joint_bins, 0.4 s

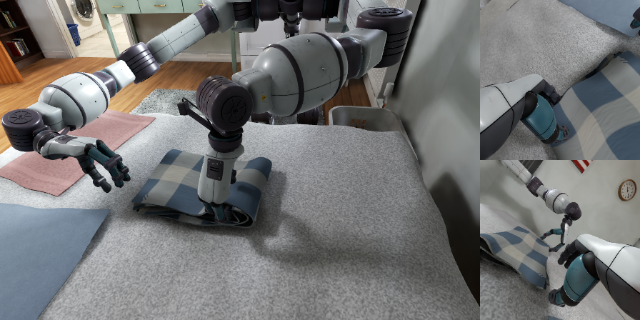R joints 109 43 -50 43 134 -85 -94, 951 -375 87, 18 55 -81, 9 82 57, 66, tips 22 14 153, 30 101 154, 6 102 155. L joints 133 8 -93 56 86 -82 41, 929 -81 73, -50 6 -86, -86 11 50, 50, tips 21 -23 153, 30 -93 155, 6 -93 155. Torso joints 126. Camera 1357 73 544, -75 -20 -63, -22 97 -5

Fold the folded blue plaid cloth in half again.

128 128 128 128 128 128 128 143 128 128 128 128 128 128 128 128 128 128 126 129 124 128 127 125 76 128 124 128 128 134 128 128 133 128 128
